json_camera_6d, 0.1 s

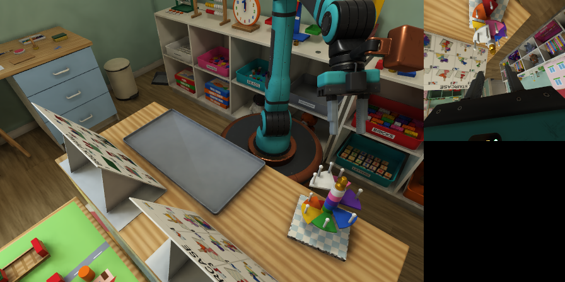R 293 -27 534, 4 100 7, 100 -4 -4, 46. Camera 688, -6 -72 -69
{"arm": {"position": [0.293, -0.027, 0.534], "rotation": [0.041, -0.073, 0.997, 0.998, -0.037, -0.044], "gripper": 0.046}}

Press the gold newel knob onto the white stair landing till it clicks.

{"done": true}
